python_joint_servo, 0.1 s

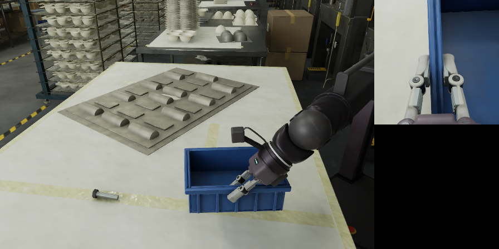R joints -12 206 206 -34 -62 -125, 1035 104 950, 56 -38 -73, -56 -83 0, 12. Torso joints 593. Camera 1385 450 1364, -50 -73 -47, -82 58 -2
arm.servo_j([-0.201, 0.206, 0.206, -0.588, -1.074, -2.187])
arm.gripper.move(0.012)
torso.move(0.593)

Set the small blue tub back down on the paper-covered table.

arm.servo_j([-0.200, 0.207, 0.207, -0.578, -1.079, -2.193])
arm.gripper.move(0.000)
torso.move(0.565)
